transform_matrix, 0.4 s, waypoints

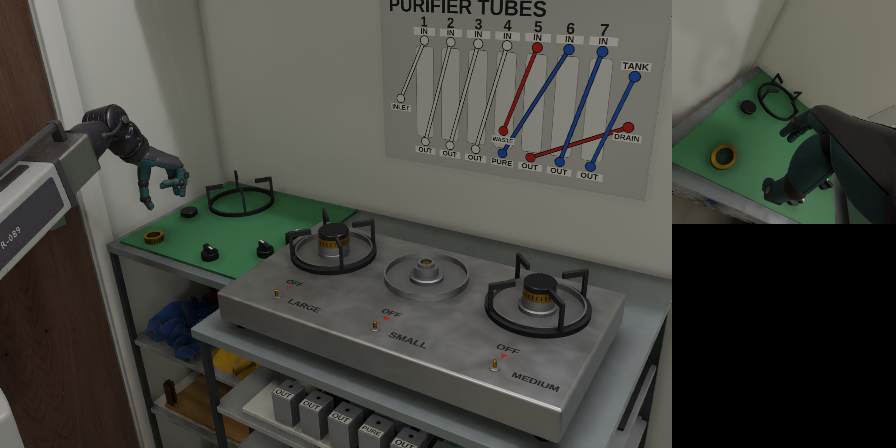R 685 177 128, 0 -1 -100, 100 -7 0, 65, tips 15 7 122, 24 87 123, 7 87 123, -8 32 78, -18 32 70. Base. Camera -216 -939 706, 73 53 -44, 56 -82 -7
matrix: 0.071 0.997 0.000 0.685 0.997 -0.071 -0.005 0.177 -0.005 0.000 -1.000 0.128; gripper: 0.065; thumb: 0.015 0.007 0.122; index: 0.024 0.087 0.123; middle: 0.007 0.087 0.123; ring: -0.008 0.032 0.078; little: -0.018 0.032 0.070
base: 0.000 0.000 0.000

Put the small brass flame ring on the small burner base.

matrix: 0.003 1.000 -0.005 0.681 1.000 -0.003 -0.002 0.234 -0.002 -0.005 -1.000 0.073; ring: -0.008 0.031 0.077; little: -0.018 0.032 0.071
